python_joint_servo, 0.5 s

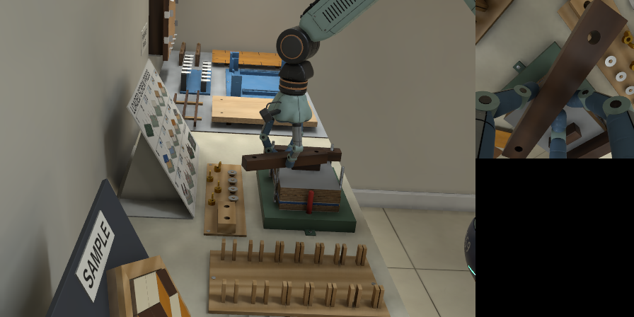R joints 18 34 99 3 43 42, 498 -155 158, 2 1 -100, 46 -89 0, 27, tips 0 -28 147, 13 13 144, -12 13 143. Torso joints 321. Base. Camera 491 1074 671, 8 -91 -40, -99 -12 7
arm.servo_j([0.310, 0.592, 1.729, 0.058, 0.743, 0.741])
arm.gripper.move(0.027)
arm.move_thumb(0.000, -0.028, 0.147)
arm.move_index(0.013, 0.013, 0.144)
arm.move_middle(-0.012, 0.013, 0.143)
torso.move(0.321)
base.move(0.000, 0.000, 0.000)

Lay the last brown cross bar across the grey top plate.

arm.servo_j([0.471, 0.540, 1.869, 0.056, 0.655, 0.904])
arm.gripper.move(0.012)
arm.move_thumb(0.000, -0.016, 0.143)
arm.move_index(0.011, 0.006, 0.141)
arm.move_middle(-0.011, 0.006, 0.141)
